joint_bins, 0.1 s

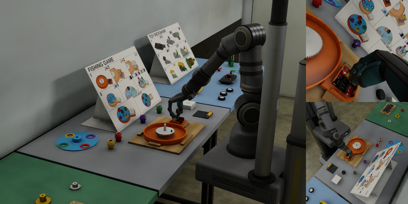R joints -31 -1 -51 138 62 17 -82, 414 -69 48, 0 0 -100, 100 10 0, 2, tips 13 32 105, 20 47 105, 6 47 104. Torso joints 439. Base. Camera -455 1361 761, 53 -77 -36, -82 -57 0

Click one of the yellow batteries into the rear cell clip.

128 128 128 128 129 128 127 14 128 128 128 128 128 128 128 129 128 128 128 128 128
